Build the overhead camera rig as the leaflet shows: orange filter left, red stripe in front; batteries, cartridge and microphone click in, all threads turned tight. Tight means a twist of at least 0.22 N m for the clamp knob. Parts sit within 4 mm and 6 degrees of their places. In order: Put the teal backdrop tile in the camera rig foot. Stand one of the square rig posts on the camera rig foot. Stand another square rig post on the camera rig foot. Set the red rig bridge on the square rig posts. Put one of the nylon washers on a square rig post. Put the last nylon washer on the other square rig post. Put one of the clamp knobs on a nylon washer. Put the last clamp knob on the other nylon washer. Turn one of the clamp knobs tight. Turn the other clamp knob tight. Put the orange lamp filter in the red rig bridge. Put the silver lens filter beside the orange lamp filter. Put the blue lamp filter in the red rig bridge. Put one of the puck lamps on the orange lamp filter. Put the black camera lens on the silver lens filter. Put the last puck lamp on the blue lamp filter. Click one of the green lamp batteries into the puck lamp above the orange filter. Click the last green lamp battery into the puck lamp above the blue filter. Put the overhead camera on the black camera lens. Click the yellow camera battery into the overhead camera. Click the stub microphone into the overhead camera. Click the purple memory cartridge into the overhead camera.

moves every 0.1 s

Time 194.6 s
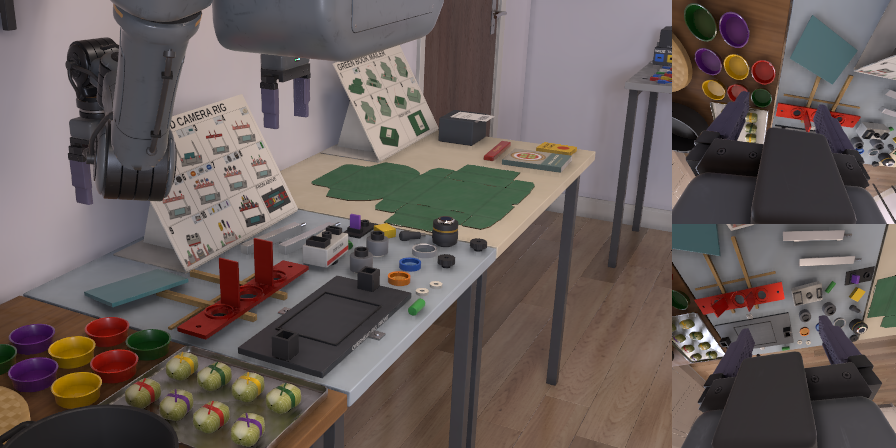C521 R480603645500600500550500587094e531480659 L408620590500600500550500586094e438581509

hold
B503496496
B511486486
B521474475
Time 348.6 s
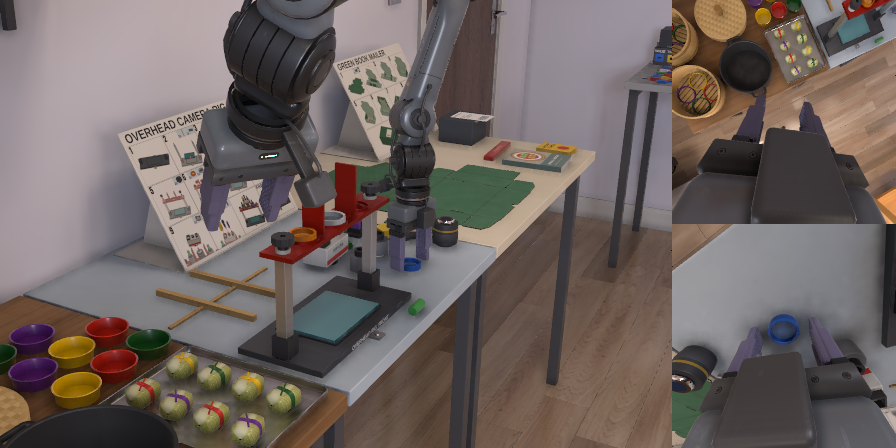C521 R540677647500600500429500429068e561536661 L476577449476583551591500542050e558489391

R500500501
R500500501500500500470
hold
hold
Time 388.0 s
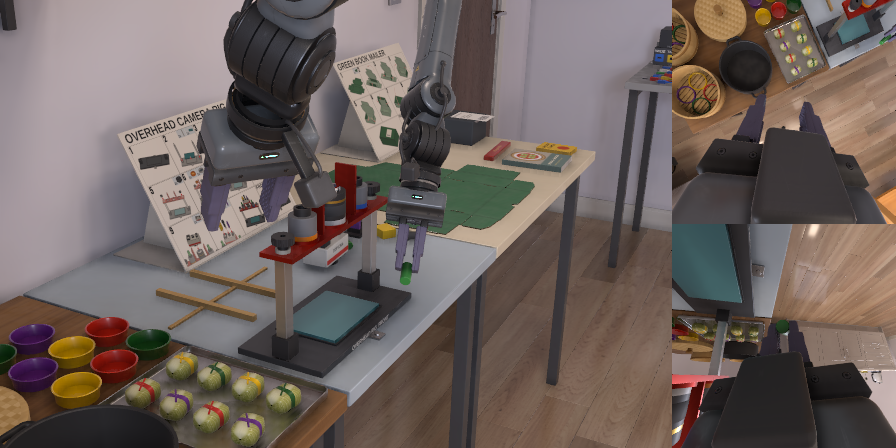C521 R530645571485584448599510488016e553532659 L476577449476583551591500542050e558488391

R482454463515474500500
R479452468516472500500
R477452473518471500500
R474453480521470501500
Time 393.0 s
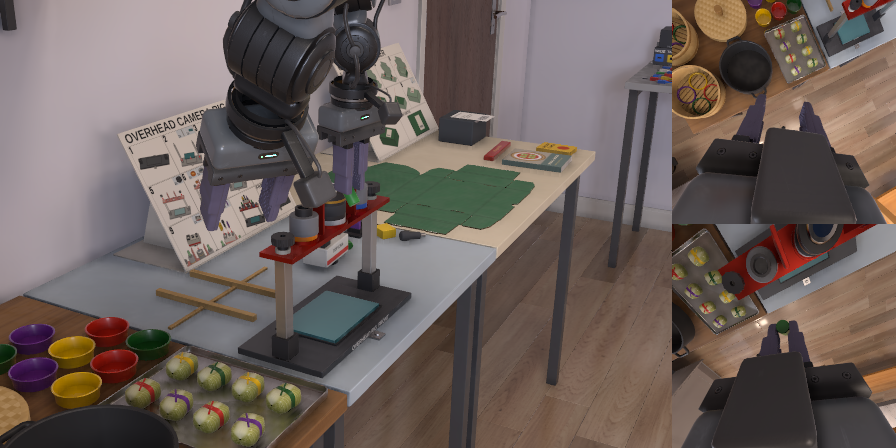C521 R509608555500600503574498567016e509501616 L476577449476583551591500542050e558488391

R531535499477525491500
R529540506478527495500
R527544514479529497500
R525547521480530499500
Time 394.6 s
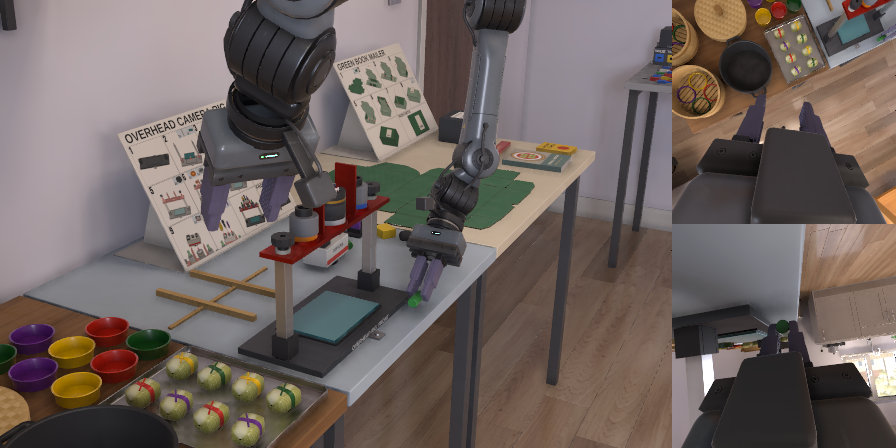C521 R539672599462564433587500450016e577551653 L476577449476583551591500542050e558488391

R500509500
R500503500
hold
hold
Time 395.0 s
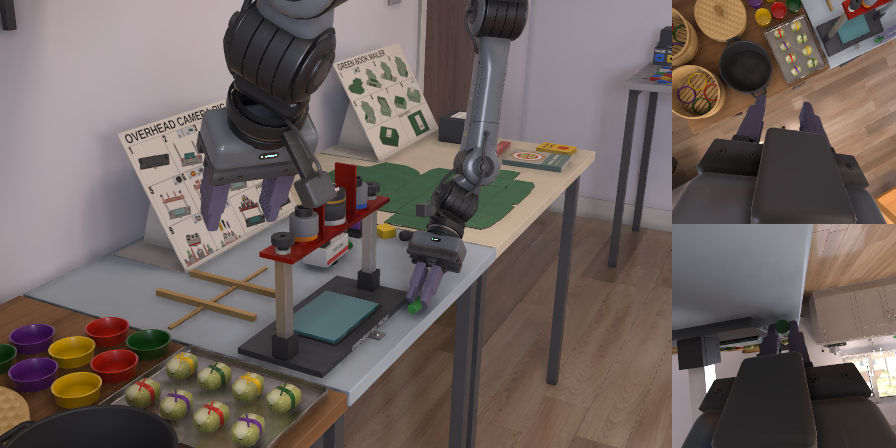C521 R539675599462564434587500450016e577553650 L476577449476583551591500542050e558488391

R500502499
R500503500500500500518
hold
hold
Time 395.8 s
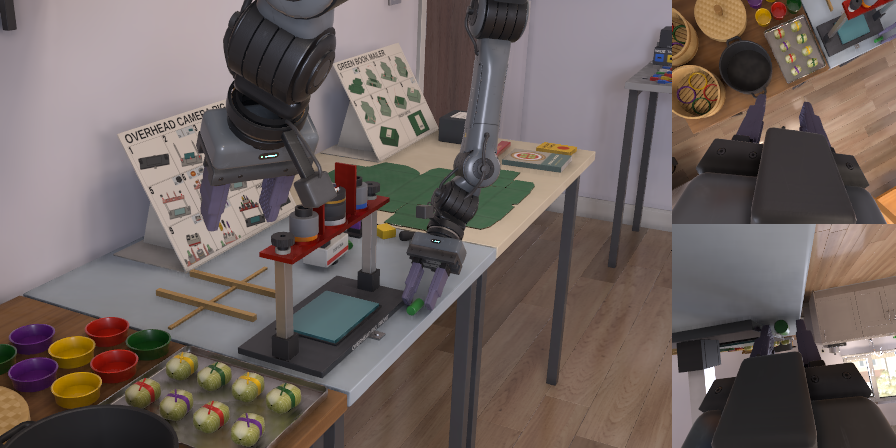C521 R539675599462564434587500450034e577554650 L476577449476583551591500542050e558488391

R500492500
R500484500
R499481501
R500481500
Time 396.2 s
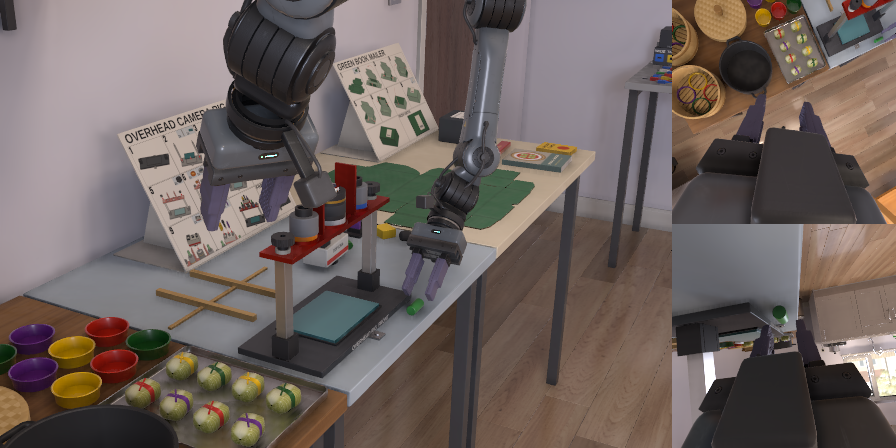C521 R539670599462564434587500450034e577549655 L476577449476583551591500542050e558488391

R500477499
R500472500
R500464501e499471523
R500456500e501465525
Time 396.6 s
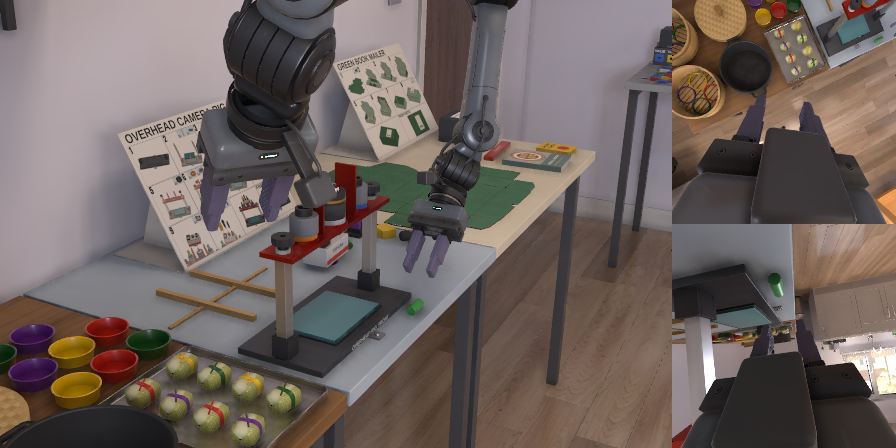C521 R539657599462564434587500450034e577538664 L476577449476583551591500542050e558488391

R500453500
R501453499
R500452499
R500452500
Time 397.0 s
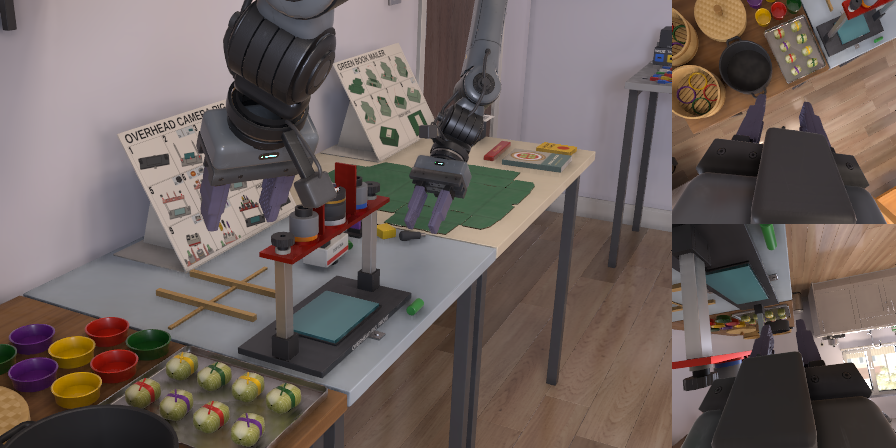C521 R539636599462565434587500450034e582522674 L476577449476583551591500542050e558488391

R500453500
R500454499
R500461499
R500471500
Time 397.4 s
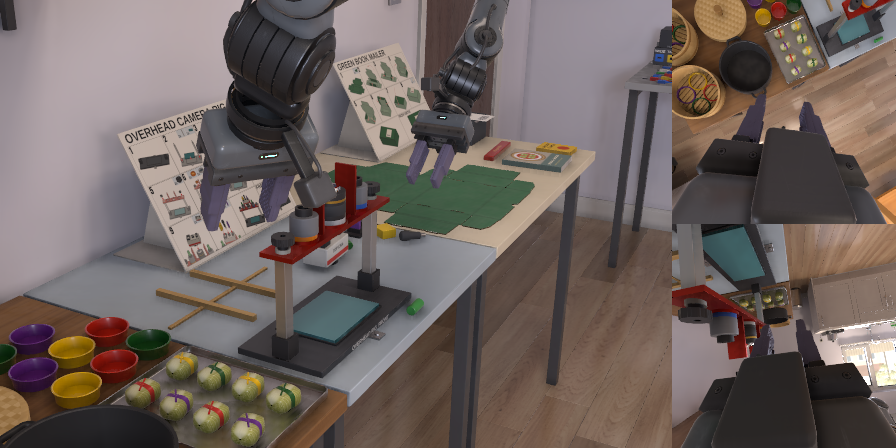C521 R539616599462564434587500450034e591508679 L476577449476583551591500542050e558488391

R500485500
hold
R500500499
hold
R500500500
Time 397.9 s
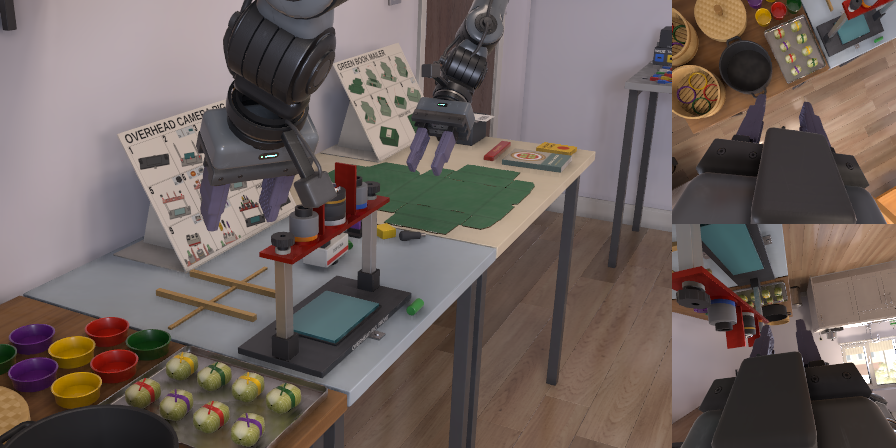C521 R539612598462564434587500450034e593505680 L476577449476583551591500542050e558488391

B499494503
B499485509
B498474515
B497464521
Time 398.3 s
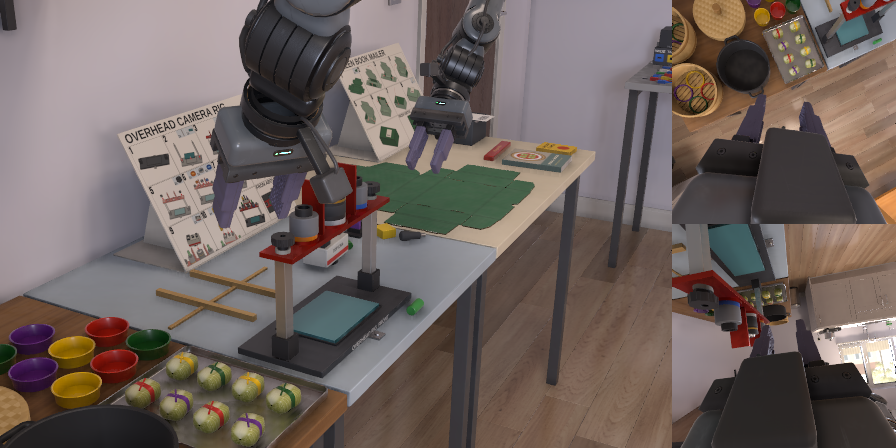C521 R539612603463564433588500452034e591505686 L480577452475583550590500544050e563488396

B496455526
B496447530
B496442533
B496438535
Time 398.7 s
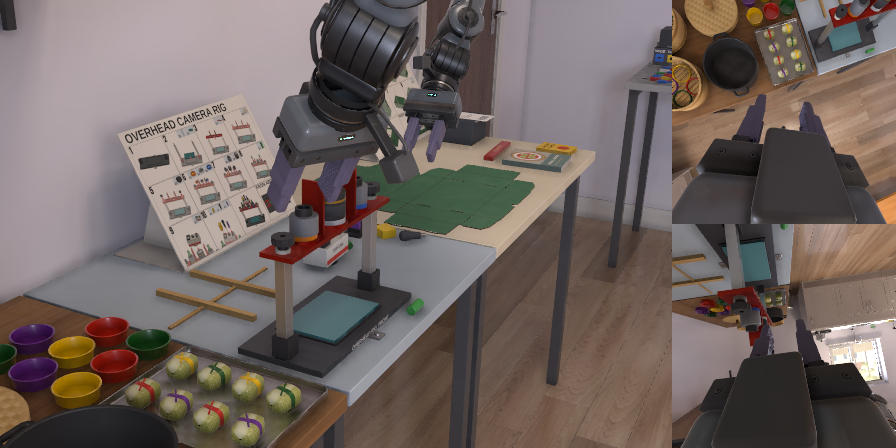C521 R539612620470564430592500461034e583505707 L494577465471583548585500552050e581488416

B495436537
B495435537
B496436537
B496439535
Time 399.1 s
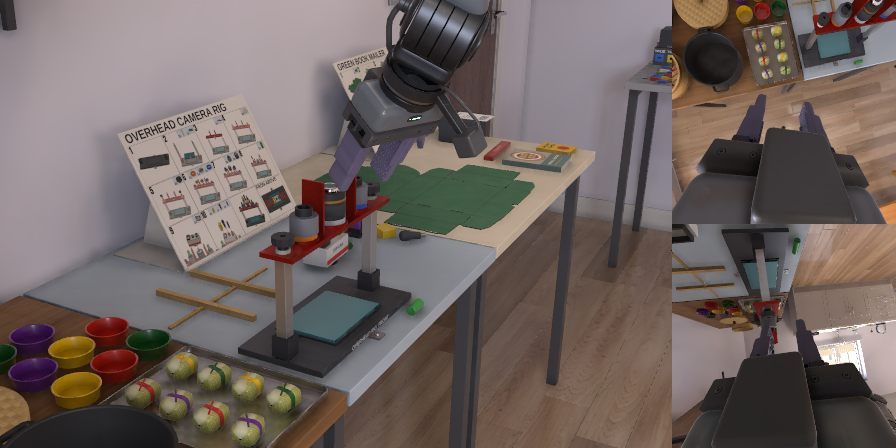C521 R536612642478564427596500471034e570505734 L509577482465583544579500562050e602488444

B496444532
B497450529
B497458524
B497467519
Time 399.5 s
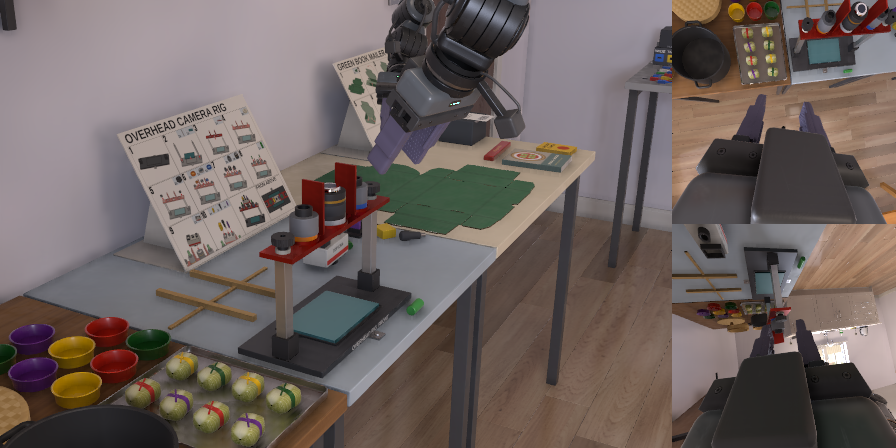C521 R531612659485564425598500480034e557505753 L519578498461583541573500569050e615488468

B498477513
B499488508
hold
hold
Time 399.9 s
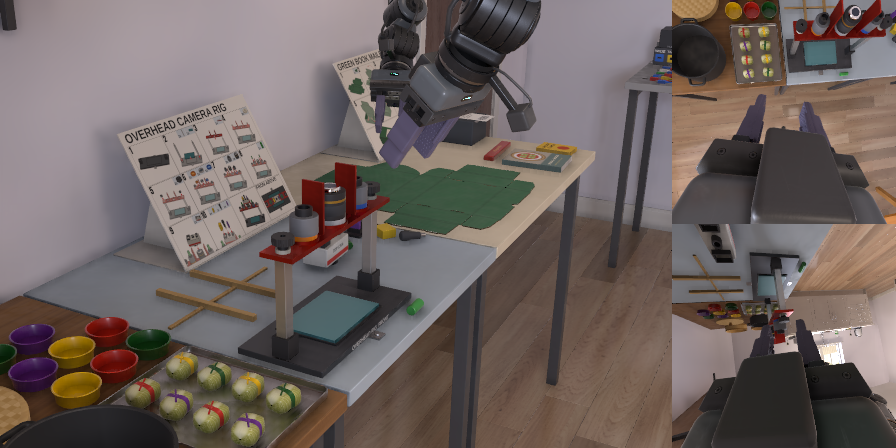C521 R530612664487564424599500483034e553505759 L522577502460583540571500571050e619488475

hold
hold
hold
hold
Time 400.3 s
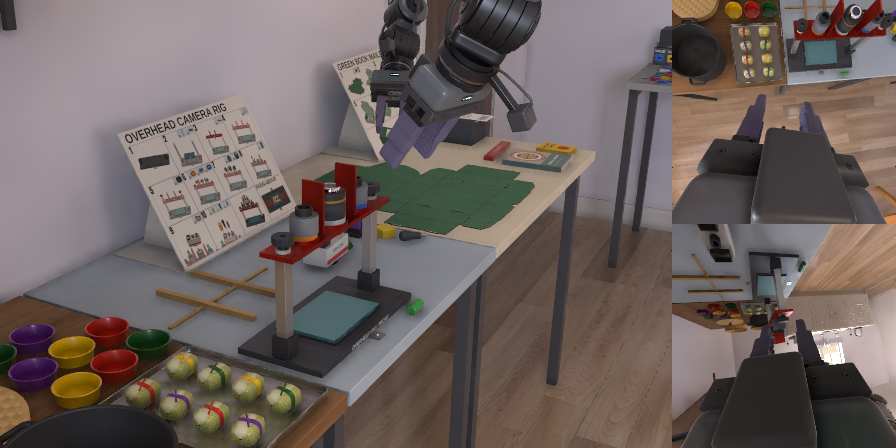C521 R530612663487564424599500483034e553505758 L522577502460583540571500570050e618488475

R497495512501508498500 L503511509500500495479
R494488526502516496500 L506524520500498489500
R492482541503524494500 L507537533499491484500
R489478549503530492500 L508544539497484481500
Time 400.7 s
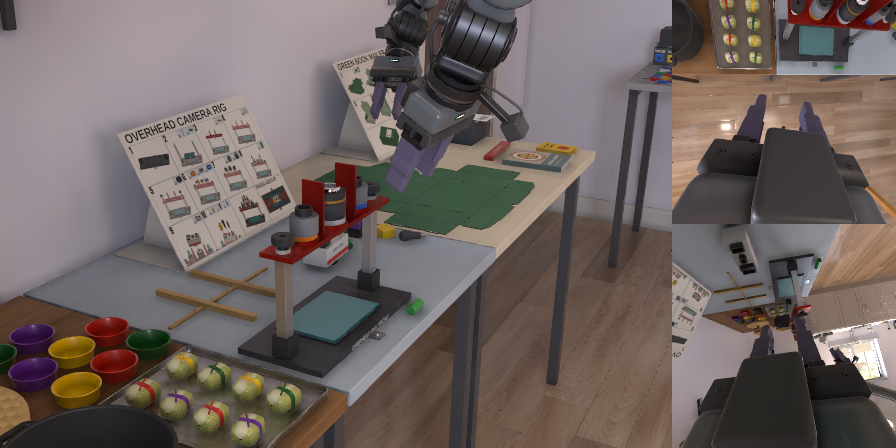C521 R527606677471568433589494455034e562497762 L525590512473589536563488577041e610491473

R487475552504533490500 L508547542495478479500
R485475550505534489500 L508547543495475478500
R483475546505533488500e539469500 L508547544496472478500
R483476543504532486500 L508546545497470478500e435533516
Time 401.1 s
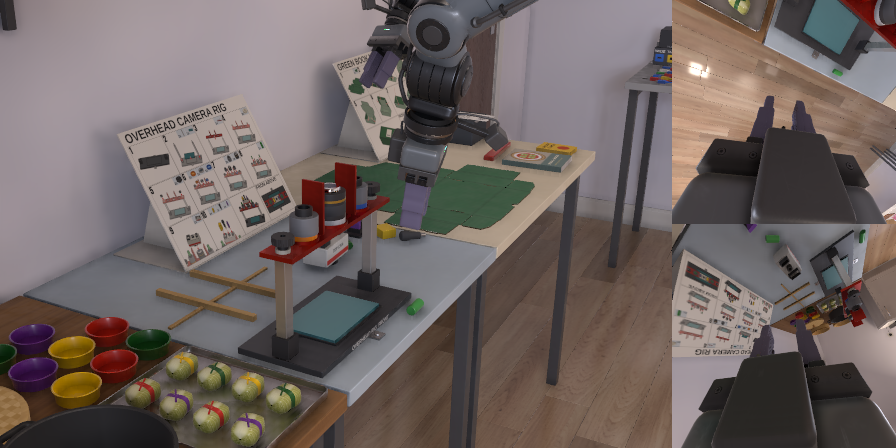C521 R521595699456579457554485417034e580481764 L529611532493597522522480595029e586502474

R482478538503532484500 L508545547499470478500e438535523
R482480533503532483500 L507544547501470478500e447537528
R482481528502531482500 L508544548502470478500e456539532
R483483524501531481500 L508543550503470479500
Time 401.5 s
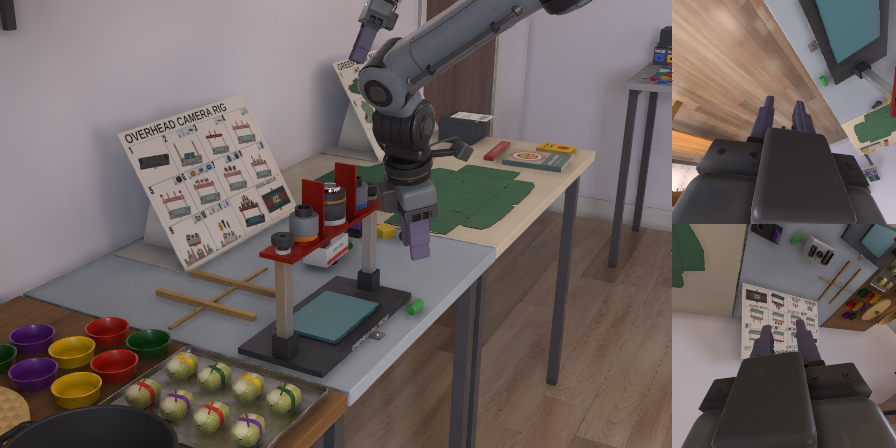C521 R513586713463591480504480402034e587475762 L533631553516595525471480594029e562519487

R483485519500531481500 L506542551505470480500
R484487513498531481500 L506542551506471481500
R485489508496531481500 L506542551507473482500
R485491505495531481500 L506542552508475483500
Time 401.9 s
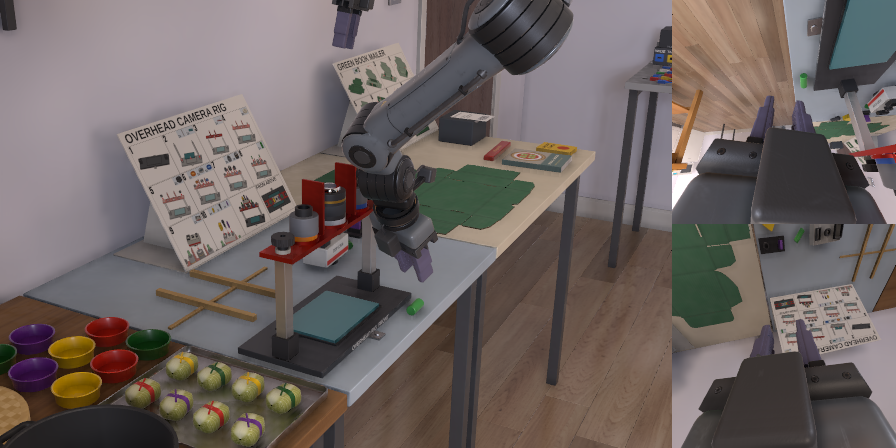C521 R507580719483598488454482413034e577480763 L536650576528585544430488570029e555538504

R486493500493531482500 L505541551507478485500
R487494497492532484500 L505538548506482486500e507542551
R487495495490532485500 L505531539504487489500e509536549
R486497492489532487500 L506523527502492492500e504523541
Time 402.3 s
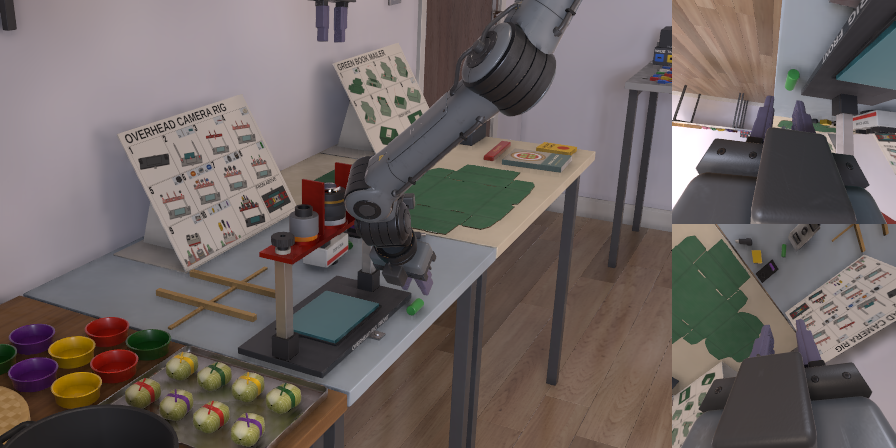C521 R501577718498598480419487443034e565486763 L539664594532576557414498551029e557556526

R487499489488532489500 L501512512
R487499488487532491500 L499504503
R488500488486532493500 L500501499500500500500
R488501487486532495500
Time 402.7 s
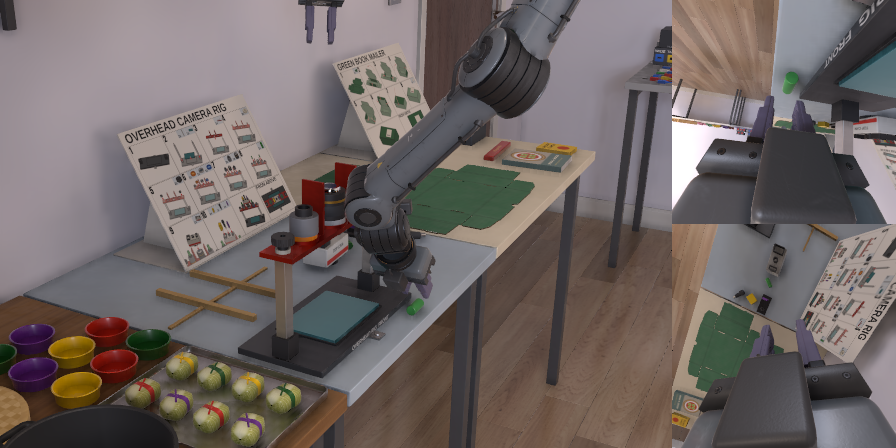C521 R495577713495591460400494497034e564487763 L539667598533574558413501549029e557558532

R487502487487532497500
R487502487487531499500
R490502490489526500500
R493501493492519500500
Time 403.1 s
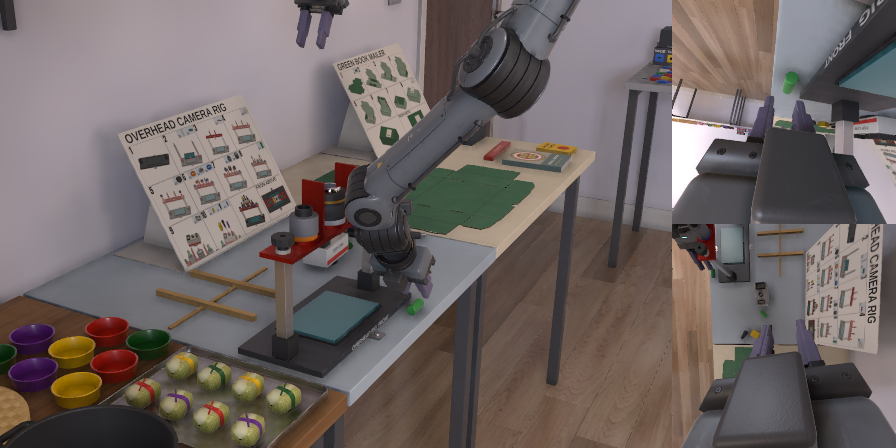C521 R490578708478584450408499539034e569485763 L539667598533574558413500549029e557558532

R496501497496511500500
hold
R500500500
hold
L500501500
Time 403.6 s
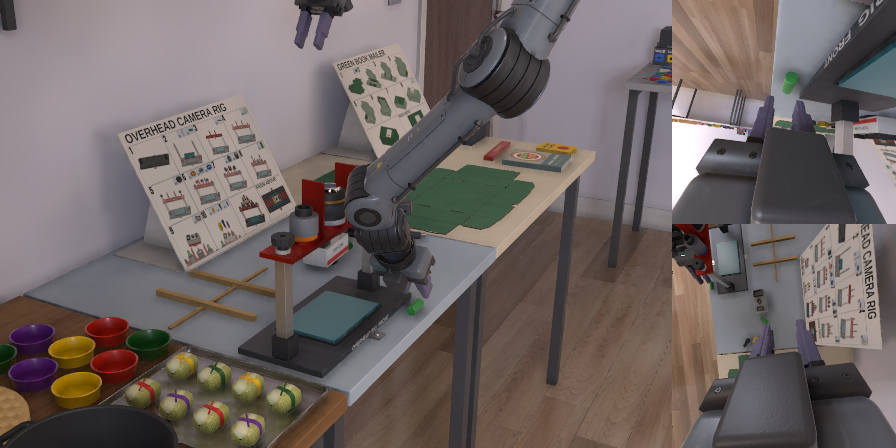C521 R489578707474582449411500545034e570484763 L539667597533574558413500549029e557558532

L498508500
L497516500
L498519500500501500500
L499518500
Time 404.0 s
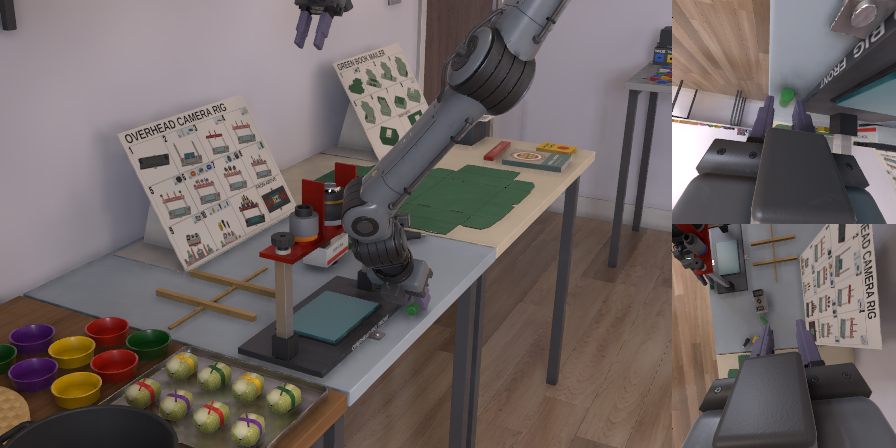C521 R489578707474582449411500545034e570484763 L538674597534574558413500550029e554559541

L499511500
hold
hold
L500500500500500500479
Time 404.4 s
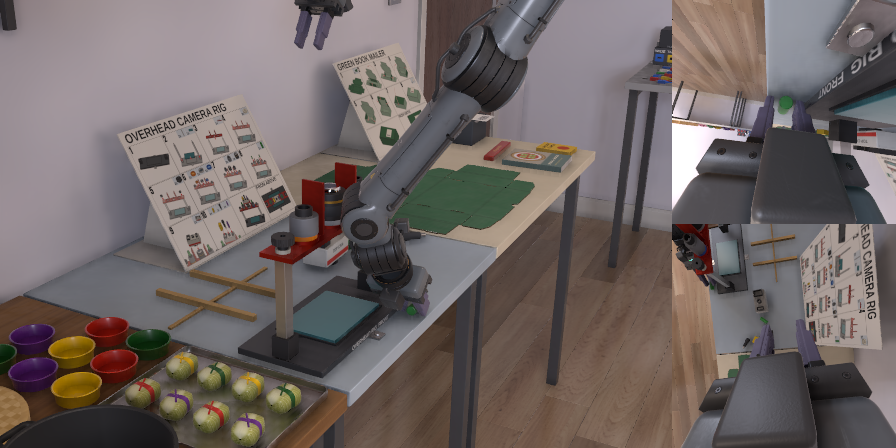C521 R489578707474582449411500545034e570484763 L538676597533574558413500550029e553560547

hold
hold
hold
hold
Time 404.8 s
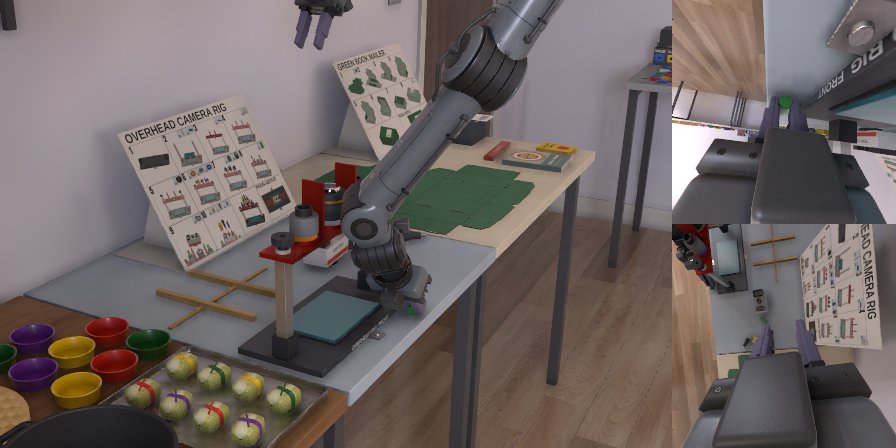C521 R489578707474582449411500545034e570484763 L538676598533574558413500550016e553560547

hold
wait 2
L500489498499500501500
L499477495497501503500e519500452
L495472484493503507500e524498448
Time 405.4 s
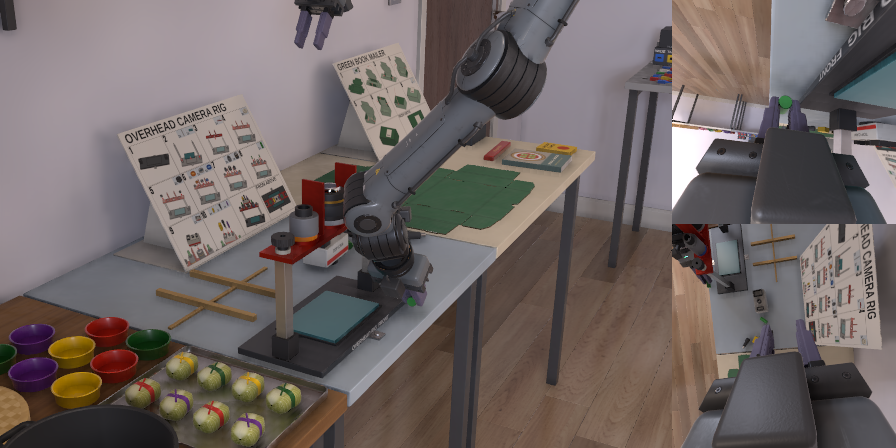C521 R489578707475582449411500545034e570484763 L538669596531578554414499551016e557560536

L492472479489505511500e524495453
L489469475487508514500e521492460
L483461471486513517500
L478454469487517519500
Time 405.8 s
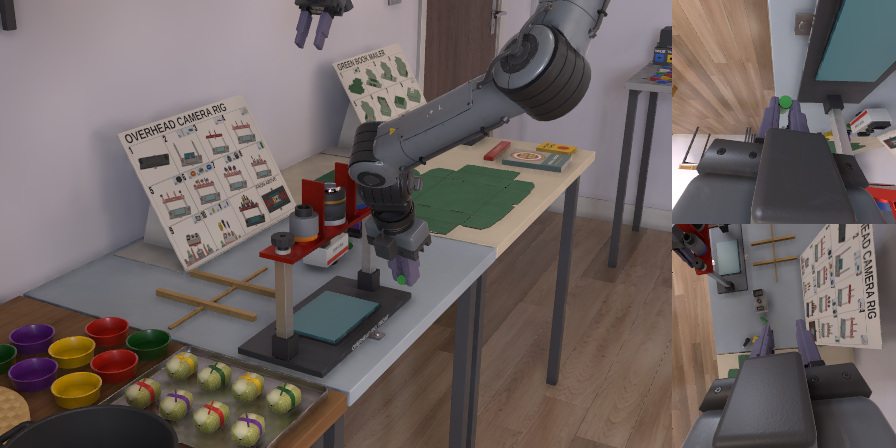C521 R489578707475582449411500545034e570484763 L531654583517593534424491565016e565555517

L474451469489519520500
L474451471490521520500
L473450472492524521500
L471451474494526522500
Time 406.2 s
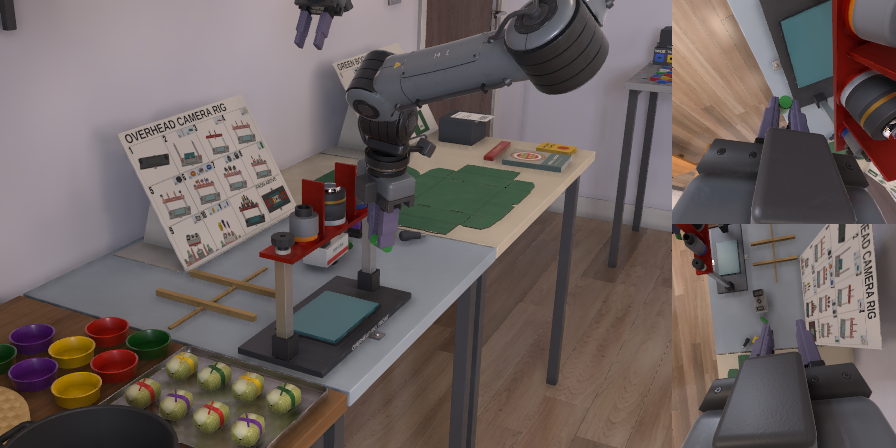C521 R489578707474582449411500545034e570484763 L519631570494598519455481587016e565543502

L470452476495526522500e505469470
L470454479496527522500
L470458482497527522500
L471462486498527522500
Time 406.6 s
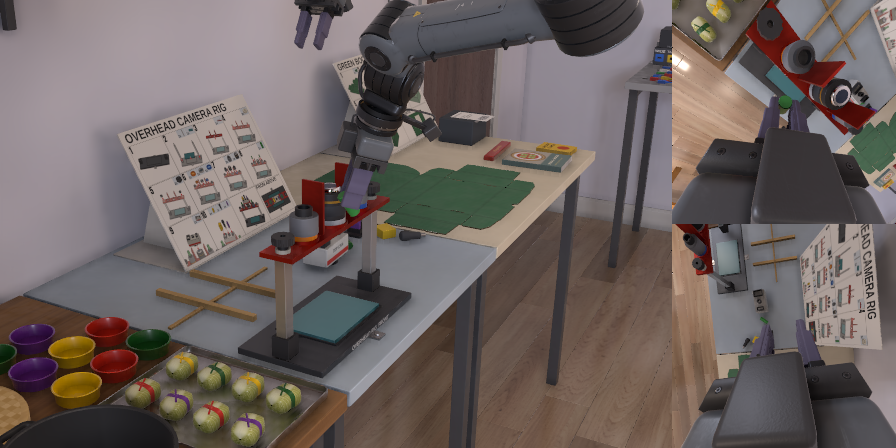C521 R489578707475582449411500545034e570484763 L505612562469593521501478598016e570530489

L472467491499526523500
L472474497499525524500
L474487505499523525500
L477499512498519526500
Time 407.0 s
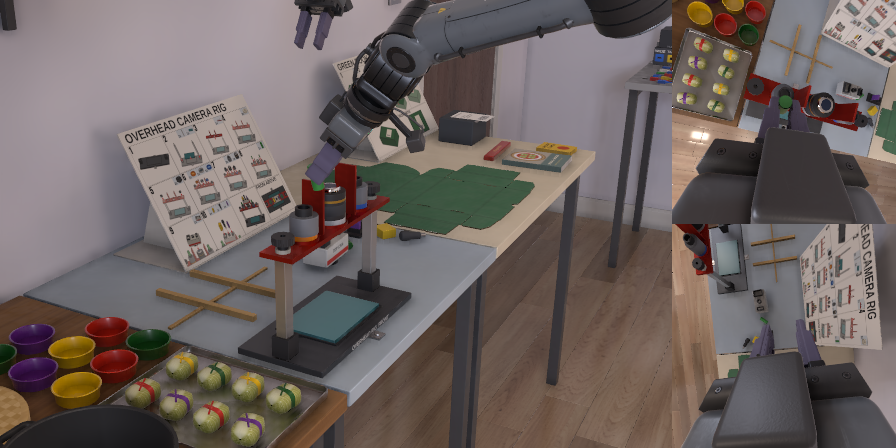C521 R489578707474582449411500545034e570484763 L493603562448578535543488590016e578524483

L484511516497512523500
L491515516498505516500
L496511510499501508500
hold
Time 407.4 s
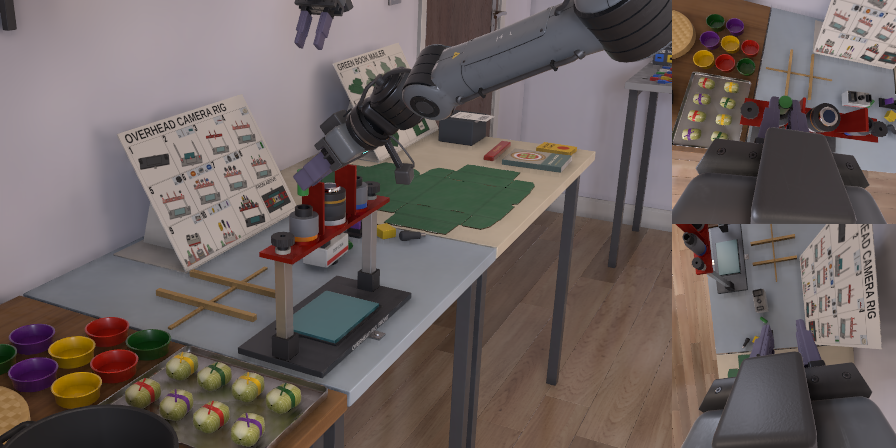C521 R489578707475582449411500545034e570484763 L490607567436567538551500586016e580531486

hold
hold
hold
L501508501e497500501
L501515501
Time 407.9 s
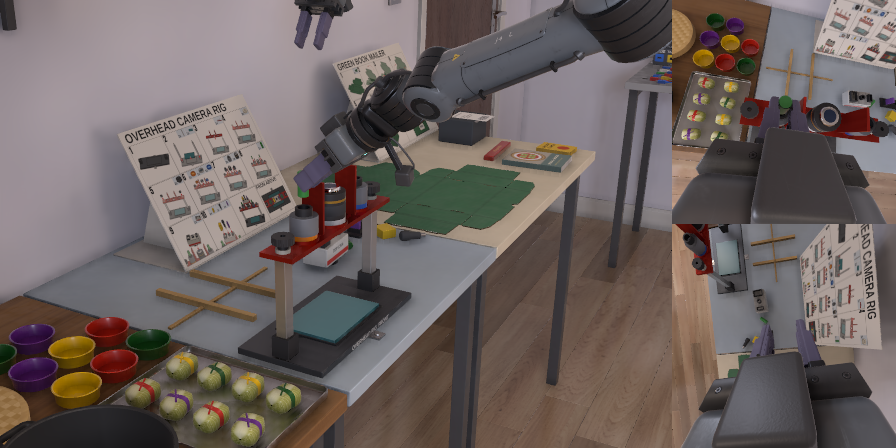C521 R489578707474582449411500545034e570484763 L490608567436567538551500586016e580531486

L500513501
L501509500
L500506499
L500506500
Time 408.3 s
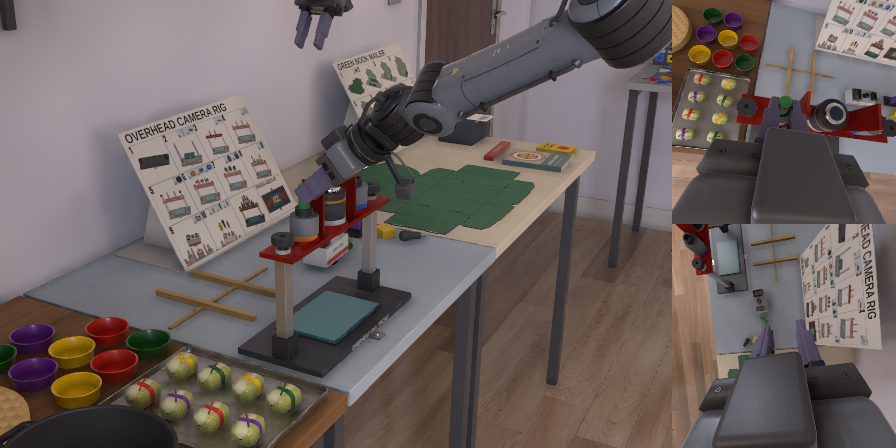C521 R489578707474582449411500545034e570484763 L490613567436567538551500586016e579533488

hold
L501503500
hold
hold
L502505500
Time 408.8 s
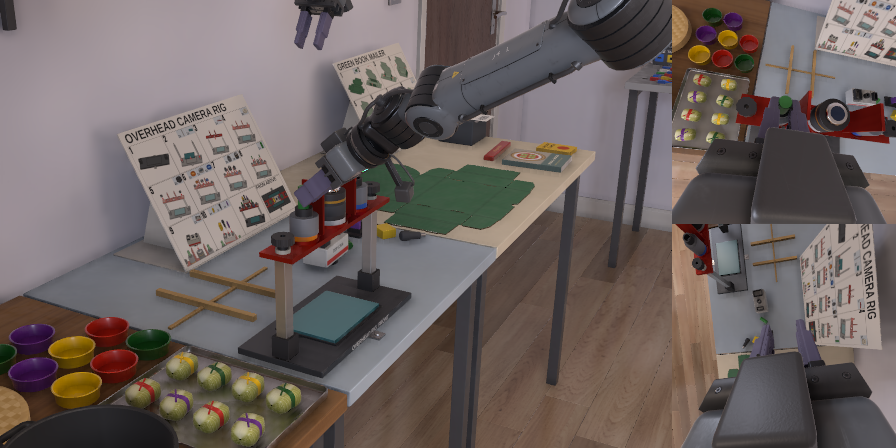C521 R489578707474582449411500545034e570484763 L490613567436567538551500586016e579534488

L503508500
L504511500
L505512500
L504509500
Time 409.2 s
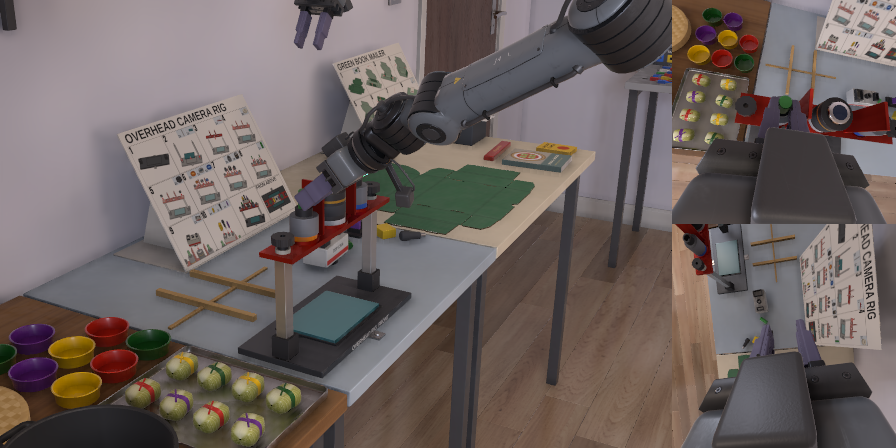C521 R489578707474582449411500545034e570484763 L490615567435566538551500586016e580535488

hold
hold
R502508499502507498508
R503517498505515496500
